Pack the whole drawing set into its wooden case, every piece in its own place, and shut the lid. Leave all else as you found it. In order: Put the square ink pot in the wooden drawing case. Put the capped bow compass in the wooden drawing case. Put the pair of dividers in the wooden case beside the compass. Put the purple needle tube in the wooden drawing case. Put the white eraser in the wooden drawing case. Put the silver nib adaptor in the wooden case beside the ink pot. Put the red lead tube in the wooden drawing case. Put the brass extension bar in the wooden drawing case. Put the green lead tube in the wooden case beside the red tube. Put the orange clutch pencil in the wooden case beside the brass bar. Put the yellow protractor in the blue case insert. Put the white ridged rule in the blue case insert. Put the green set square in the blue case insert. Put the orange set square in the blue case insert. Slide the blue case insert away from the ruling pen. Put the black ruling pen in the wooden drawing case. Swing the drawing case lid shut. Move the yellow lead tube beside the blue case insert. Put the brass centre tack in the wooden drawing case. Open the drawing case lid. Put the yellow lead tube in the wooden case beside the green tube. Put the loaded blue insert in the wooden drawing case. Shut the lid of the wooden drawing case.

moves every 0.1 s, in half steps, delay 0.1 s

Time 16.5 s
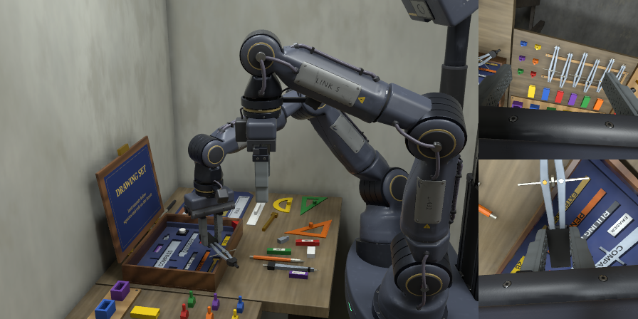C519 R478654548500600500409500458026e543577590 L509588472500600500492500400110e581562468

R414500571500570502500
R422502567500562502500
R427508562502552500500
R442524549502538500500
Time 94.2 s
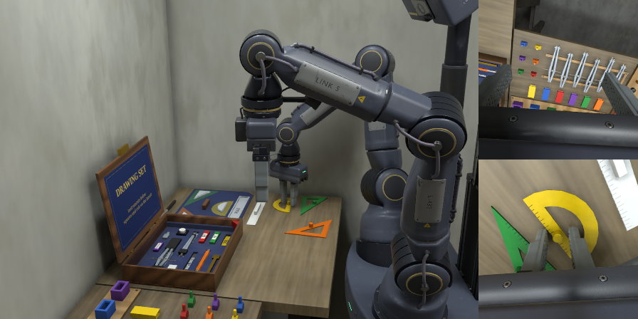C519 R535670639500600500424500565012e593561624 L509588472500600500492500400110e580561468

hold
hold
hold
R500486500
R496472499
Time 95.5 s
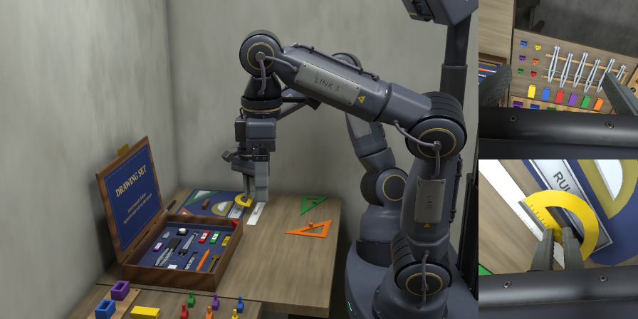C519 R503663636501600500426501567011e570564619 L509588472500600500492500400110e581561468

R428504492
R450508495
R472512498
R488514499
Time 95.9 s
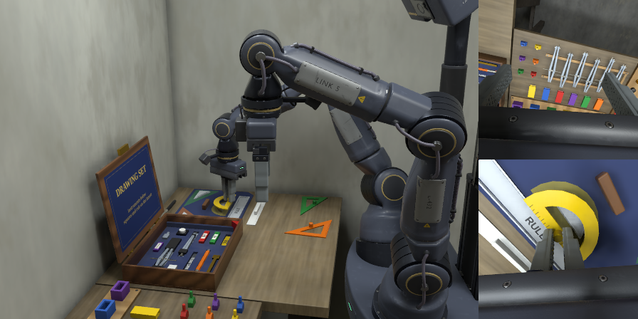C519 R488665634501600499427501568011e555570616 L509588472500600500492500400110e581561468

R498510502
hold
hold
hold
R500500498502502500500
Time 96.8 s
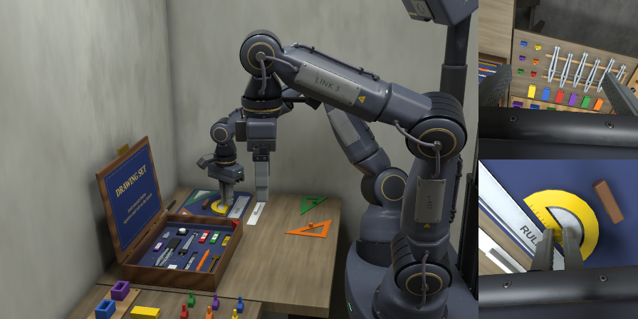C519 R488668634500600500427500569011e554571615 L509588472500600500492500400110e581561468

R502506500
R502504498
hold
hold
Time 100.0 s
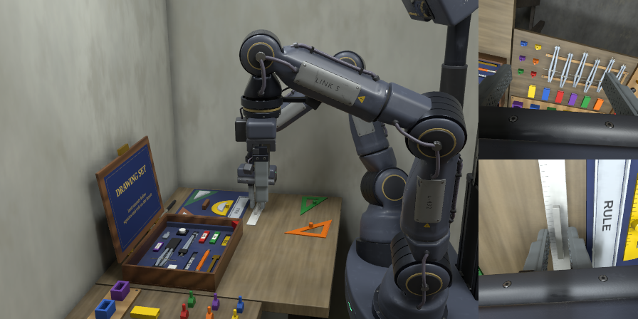C519 R511669629500600500403500523022e573563620 L509588472500600500492500400110e581561468

hold
hold
R502500498500500500478
hold
hold
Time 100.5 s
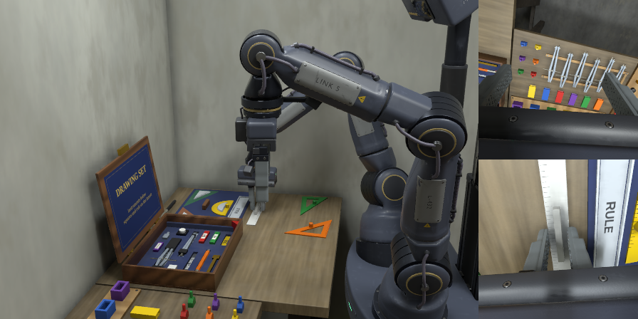C519 R511670629500600500403500523018e572564620 L509588472500600500492500400110e581561468

R500498500
hold
hold
R502498500
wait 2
R502486500
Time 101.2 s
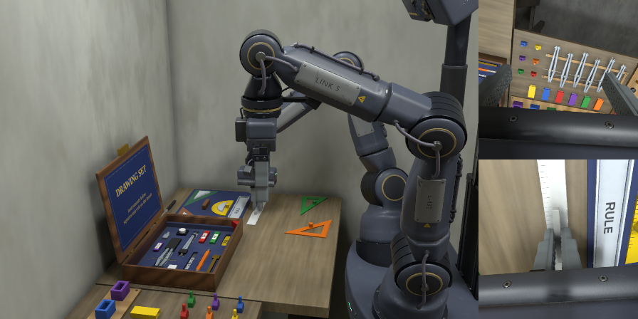C519 R511670629500600500403500523007e572564620 L509588472500600500492500400110e581561468

R498474500
R488466499
R474466498
R453476500
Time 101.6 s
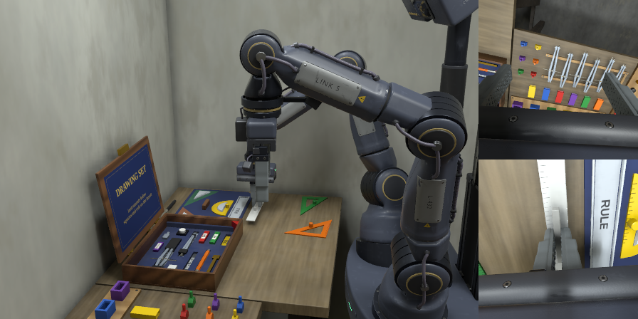C519 R510666629500600500403500523007e574563620 L509588472500600500492500400110e581561468

R436490500500498500500
R443504500
R457510499
R478514499
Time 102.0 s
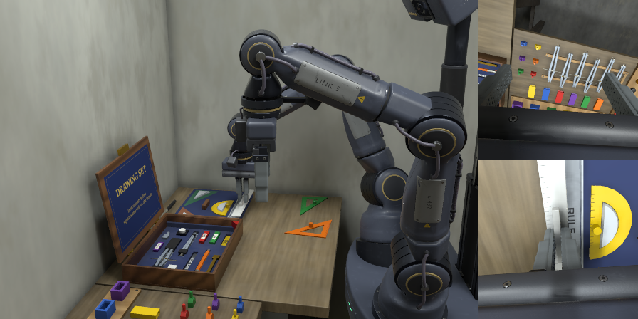C519 R498664629501600500403501522007e564566618 L509588472500600500492500400110e581561468

R490514500
R500510502
R502504500
hold
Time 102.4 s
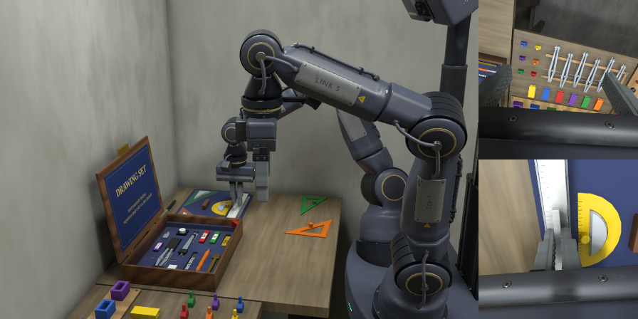C519 R495666629500600500403500522007e562567618 L509588472500600500492500400110e581561468

hold
hold
R502500500
R502504500
R502508500
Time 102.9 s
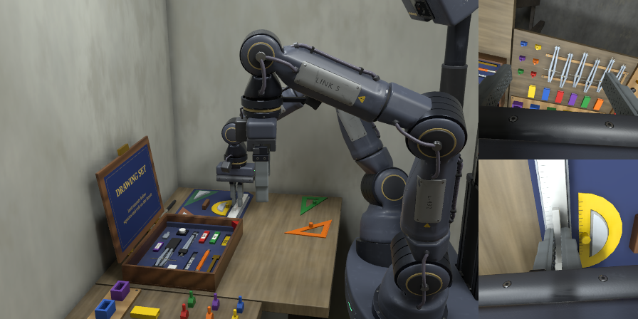C519 R496667629500600500403500522007e562567618 L509588472500600500492500400110e581561468

R500510500
R500508500
R502506500
hold
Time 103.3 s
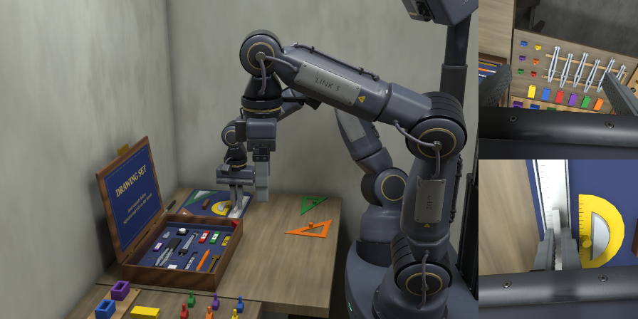C519 R495669629500600500403500523007e560568618 L509588472500600500492500400110e581561468

hold
hold
R502500500500500500510
R502500500500500500506
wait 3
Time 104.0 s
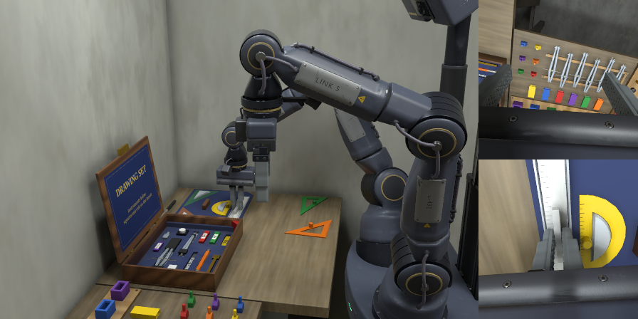C519 R496669629500600500403500522013e560568618 L509588472500600500492500400110e581561468

hold
R502492498
R504480499
R518470502500488500500
R541468507500472500500
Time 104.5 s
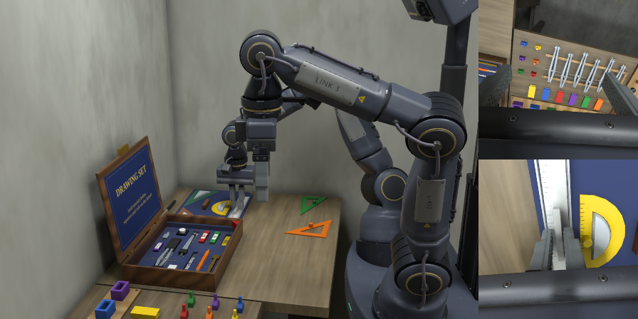C519 R496668629500600500403500522013e561567618 L509588472500600500492500400110e581561468

R565476510500454500500
R579484513500438500500
R581490514500428500513
R577494513500424500500
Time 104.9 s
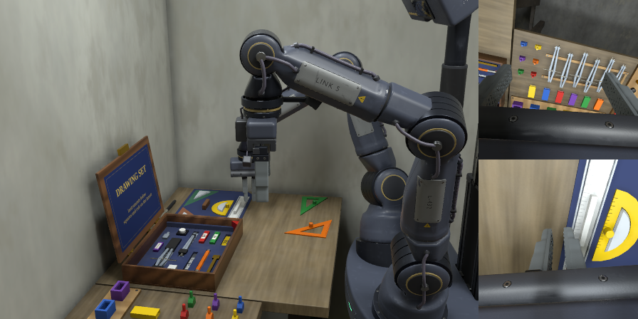C519 R507663631500600500400500492013e574564621 L509588472500600500492500400110e581561468

R573496512500424500500
R569496511500426500500
R571494512500424498500
R569494511500424498500
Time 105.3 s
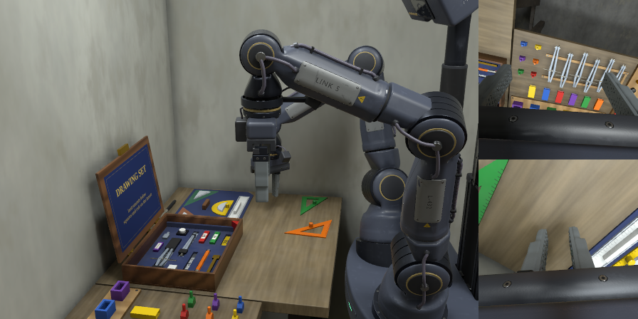C519 R524662634499600500423500436026e592561625 L509588472500600500492500400110e580561468

R571496512500422500500
R573496512500424500500
R575496513500428500500
R575496511500432498500
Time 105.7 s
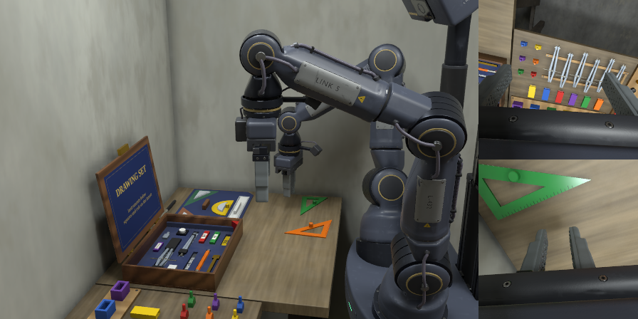C519 R537661636499600500461500408026e603561625 L509588472500600500492500400110e580561468

R572496510500442498500
R563498510500454500500
R549500509500468500500
R532504505500482500500
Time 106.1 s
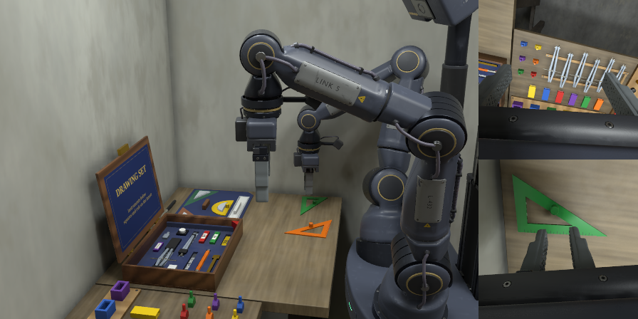C519 R553660639499600500505500400026e621564623 L509588472500600500492500400110e580561468

R518504502500492498500
hold
R502500500
hold
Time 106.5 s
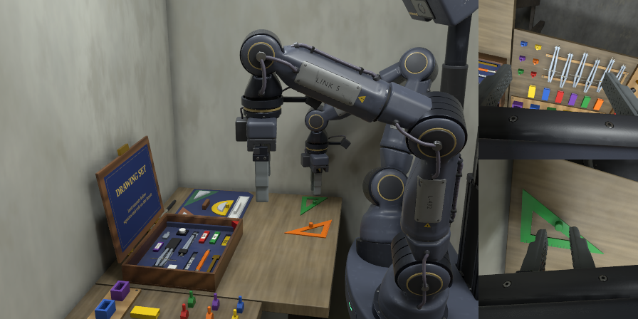C519 R556661639500600500511500401026e622564623 L509588472500600500492500400110e580561468

hold
hold
R500512498
R498528498
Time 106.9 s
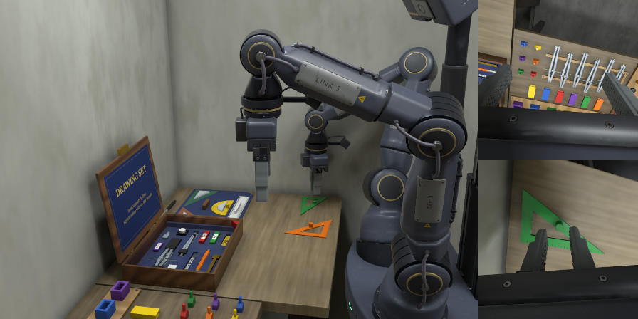C519 R556661639500600500511500401026e622564623 L509588472500600500492500400110e580561468

R498536500
R500536500
R500528500
R500518500
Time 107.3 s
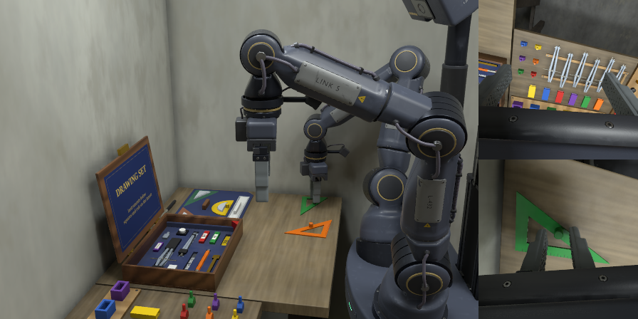C519 R556669639500600500511500401026e617563624 L509588472500600500492500400110e580561468

hold
hold
hold
R502500500500500500481
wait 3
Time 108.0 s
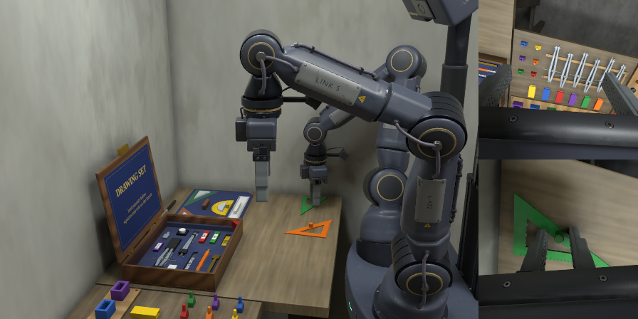C519 R555670639500600500511500401026e614562624 L509588472500600500492500400110e580561468

R500498498
hold
hold
hold
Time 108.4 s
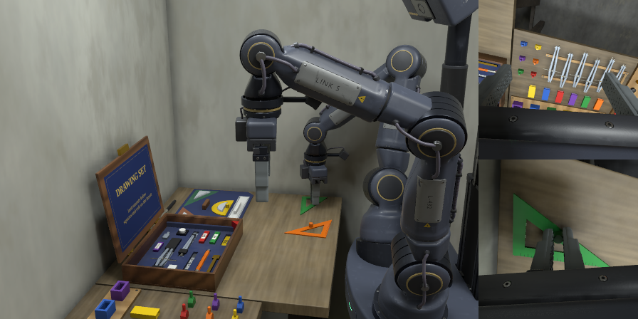C519 R555670639500600500511500401011e614562624 L509588472500600500492500400110e580561468

R502500500500500502496
hold
hold
hold
R500484500
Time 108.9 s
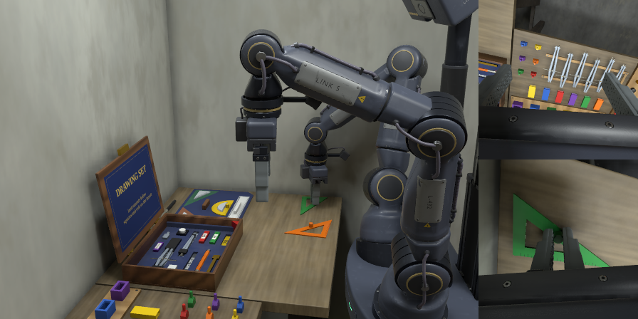C519 R555670639499600500511500401011e615562624 L509588472500600500492500400110e580561468

R498464500
R489442502
R472430506500502500500
R438444513
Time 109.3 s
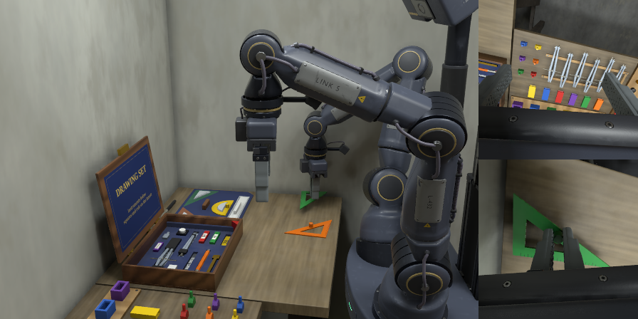C519 R554662639499600500511500401011e620564623 L509588472500600500492500400110e580561468

R405470520500502498500
R382494525500504498500
R373506527
R373512529500504502500
